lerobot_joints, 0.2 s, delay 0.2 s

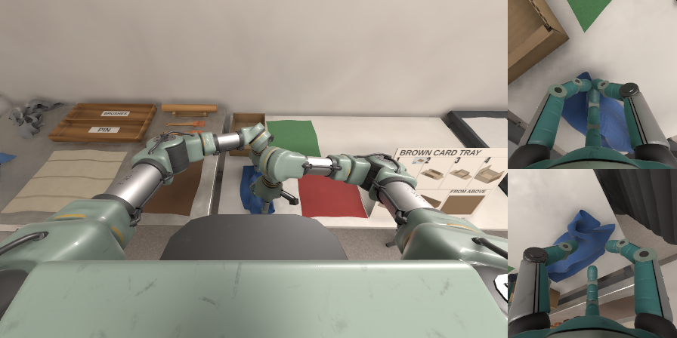R joints 55 24 -82 122 98 -117 17, 341 -39 902, -1 10 -100, -42 90 9, 48, tips 0 -33 146, 27 15 146, -27 16 146. L joints 64 6 -91 71 -142 81 -49, 538 -41 834, 14 -13 -98, -8 -99 12, 0, tips 0 8 145, 6 -6 145, -5 0 142. Torso joints 472. Base. Head 0 57. Camera 97 -1 1494, 54 0 -84, 0 -100 0
{"right_j1.pos": 55.2, "right_j2.pos": 24.0, "right_j3.pos": -81.7, "right_j4.pos": 122.1, "right_j5.pos": 98.5, "right_j6.pos": -116.6, "right_j7.pos": 16.8, "right_grip.pos": 33, "right_thumb_x.pos": 0.0, "right_thumb_y.pos": -32.6, "right_thumb_z.pos": 146.4, "right_index_x.pos": 26.9, "right_index_y.pos": 15.4, "right_index_z.pos": 146.4, "right_middle_x.pos": -27.4, "right_middle_y.pos": 15.9, "right_middle_z.pos": 146.2, "left_j1.pos": 64.2, "left_j2.pos": 6.2, "left_j3.pos": -91.0, "left_j4.pos": 70.5, "left_j5.pos": -141.6, "left_j6.pos": 80.9, "left_j7.pos": -48.8, "left_grip.pos": 0, "left_thumb_x.pos": 0.0, "left_thumb_y.pos": 7.9, "left_thumb_z.pos": 144.6, "left_index_x.pos": 6.1, "left_index_y.pos": -6.1, "left_index_z.pos": 144.8, "left_middle_x.pos": -5.4, "left_middle_y.pos": 0.3, "left_middle_z.pos": 141.8, "t1.pos": 471.6, "forward.pos": 0.0, "left.pos": 0.0, "turn_left.pos": 0.0, "pan.pos": -0.1, "tilt.pos": 56.9}

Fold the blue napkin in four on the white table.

{"right_j1.pos": 55.5, "right_j2.pos": 21.2, "right_j3.pos": -84.7, "right_j4.pos": 121.2, "right_j5.pos": 99.3, "right_j6.pos": -119.4, "right_j7.pos": 3.5, "right_grip.pos": 35, "right_thumb_x.pos": 0.0, "right_thumb_y.pos": -33.4, "right_thumb_z.pos": 146.7, "right_index_x.pos": 28.2, "right_index_y.pos": 16.3, "right_index_z.pos": 146.8, "right_middle_x.pos": -28.8, "right_middle_y.pos": 16.9, "right_middle_z.pos": 146.6, "left_j1.pos": 64.0, "left_j2.pos": 6.5, "left_j3.pos": -90.6, "left_j4.pos": 70.8, "left_j5.pos": -141.5, "left_j6.pos": 80.5, "left_j7.pos": -48.6, "left_grip.pos": 19, "left_thumb_x.pos": 0.0, "left_thumb_y.pos": -14.9, "left_thumb_z.pos": 128.7, "left_index_x.pos": -22.2, "left_index_y.pos": 13.3, "left_index_z.pos": 117.8, "left_middle_x.pos": 20.3, "left_middle_y.pos": 11.8, "left_middle_z.pos": 120.3, "t1.pos": 471.6, "forward.pos": -0.1, "left.pos": 0.0, "turn_left.pos": 0.0, "pan.pos": -0.1, "tilt.pos": 56.9}
